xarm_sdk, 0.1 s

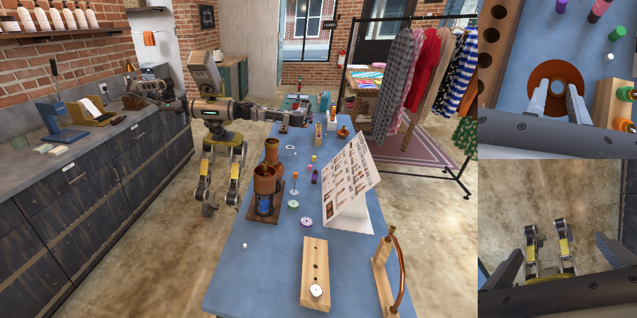R 314 -134 281, 0 0 -100, 0 -100 0, 110. L -289 564 78, -53 1 -85, 2 100 0, 28. Base. Camera 1383 528 751, -83 -23 -51, -25 97 -4
right.set_servo_cartesian([314.3, -134.4, 281.4, -179.9, -0.1, 0.0])
right.set_gripper_position(850)
left.set_servo_cartesian([-289.4, 564.4, 78.3, 179.9, -32.2, 178.9])
left.set_gripper_position(217)
base.move(0.0, 0.0, 0.0)

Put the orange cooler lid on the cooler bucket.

right.set_servo_cartesian([314.7, -134.4, 281.2, -179.9, 0.0, -0.1])
left.set_servo_cartesian([-238.4, 568.7, 92.9, 179.9, -32.2, 170.1])
left.set_gripper_position(3)
base.move(-0.1, 0.0, 0.0)
